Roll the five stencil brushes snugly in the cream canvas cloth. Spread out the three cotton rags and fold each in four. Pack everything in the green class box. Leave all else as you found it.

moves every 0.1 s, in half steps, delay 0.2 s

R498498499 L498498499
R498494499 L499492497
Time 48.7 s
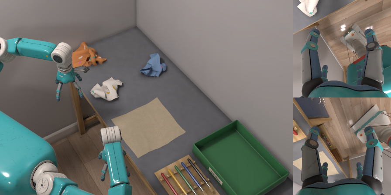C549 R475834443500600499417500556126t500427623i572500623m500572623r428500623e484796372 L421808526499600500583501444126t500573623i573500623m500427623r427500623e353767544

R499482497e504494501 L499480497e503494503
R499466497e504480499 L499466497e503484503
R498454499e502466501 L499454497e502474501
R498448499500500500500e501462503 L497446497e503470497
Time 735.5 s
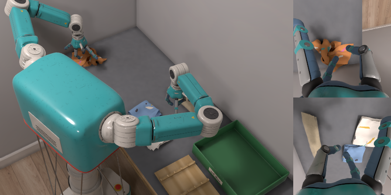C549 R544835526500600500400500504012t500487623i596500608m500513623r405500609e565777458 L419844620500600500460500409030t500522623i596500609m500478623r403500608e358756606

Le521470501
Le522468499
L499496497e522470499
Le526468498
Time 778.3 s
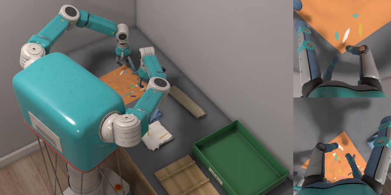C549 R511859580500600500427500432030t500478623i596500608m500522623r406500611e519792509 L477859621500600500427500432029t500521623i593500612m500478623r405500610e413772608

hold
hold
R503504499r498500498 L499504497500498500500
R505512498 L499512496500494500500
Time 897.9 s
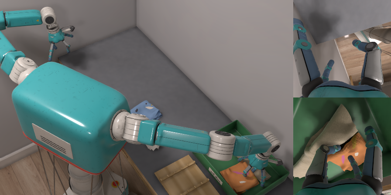C549 R626862450488599491416485448034t500485623i573500623m500533623r427500623e573776431 L398825610514599500587488452069t500541623i597500608m500458623r404500609e325763579

hold
R502490501
R501478503501500498500
R503466503503500497500
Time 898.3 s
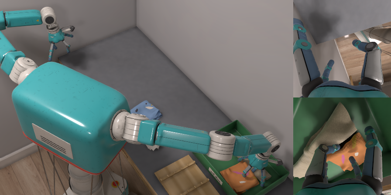C549 R626862450488599491416485448039t500484623i573500623m500536623r427500623e573776431 L398825610514599500587488452069t500541623i597500608m500458623r404500609e325763579

R505458504504500495500
R502452505504500495500
R500448506504500495500
R494448506504498495500
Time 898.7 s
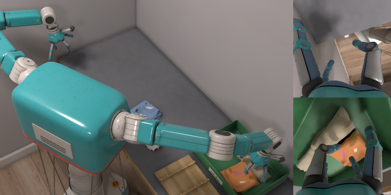C549 R627855451491599493416488448040t500483623i573500623m500536623r427500623e573773429 L398825610514599500587488452069t500541623i597500608m500458623r404500609e325763579

R489450507
R483452511503496497500
R477454511504494495500
R473456512504494495500
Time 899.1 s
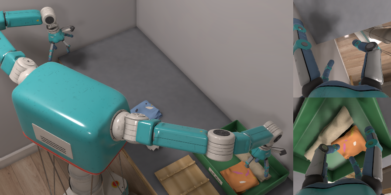C549 R626844453493600495416492446040t500483623i573500623m500536623r427500623e570766425 L398825610514599500587488452069t500541623i597500608m500458623r404500609e325763579

R472458514504494495500
R472460514502492494500
R473462512501492496500
R478466509503494497500
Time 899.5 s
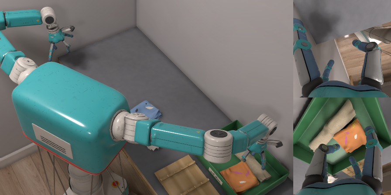C549 R620836456498600498418497442040t500483623i573500623m500536623r427500623e567759419 L398825610514599500587488452069t500541623i597500608m500458623r404500609e325763579

R484474505
R490486503
hold
hold
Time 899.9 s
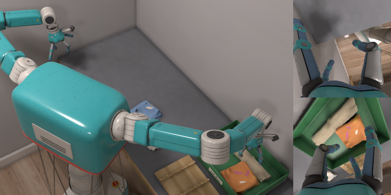C549 R616830458500600499421500439040t500483623i573500623m500536623r427500623e563755415 L398825610514599500587488452069t500541623i597500608m500458623r404500609e325763579

hold
R490498505500496500500t500493500i523500485m500496500r476500485
R480496514500494500500m500488500
R469496521500490500500t500495500i519500487m500488500
R461496527500488500500t500500499i508500494m500499499r493500494
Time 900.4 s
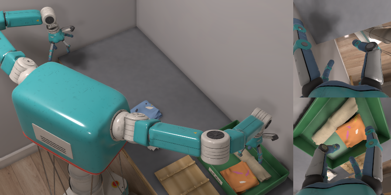C549 R615830459500600499421499438041t500482623i577500621m500536623r422500621e563755415 L398825610514599500587488452069t500541623i597500608m500458623r404500609e325763579

R450494535501486498500t500507497i501500500m500494497r499500499
R441494543501482498500t500501500i501500500m500497500r499500499
R431494546500480500500t500505498i499500501m500489497r501500501
R427496551501478503500t500509496i497500503m500483494r504500504
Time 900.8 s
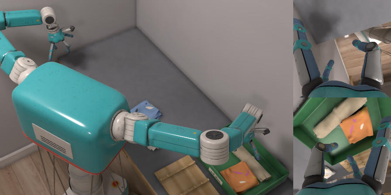C549 R607829465500600499427500432035t500479622i596500609m500527622r404500609e562754414 L398825610514599500587488453069t500541623i597500608m500458623r404500609e325763579

R425494552502478501500t500496501i501500499m500500501r499500499
R424494554500478500500
R425496552500478500500
R425500552500476500500m500504502r499500499
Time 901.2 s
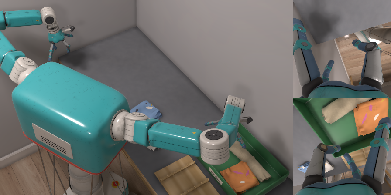C549 R592829477500600500438500421016t500485620i594500611m500515619r406500611e563754415 L398825610514599500587488452069t500541623i597500608m500458623r404500609e325763579

R427502553500472500500
R426506555499470502500e525516545
R426508555499470502500e525514549
R426508555502470501500e525522557
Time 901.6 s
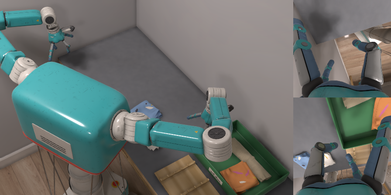C549 R576829489501600499454500411032t500477623i596500608m500523623r404500609e566757420 L398825610514599500587488452069t500541623i597500608m500458623r404500609e325763579

R425510552502470501500
R427508553500470500500
R428508555500470500500
R426508555500470500500
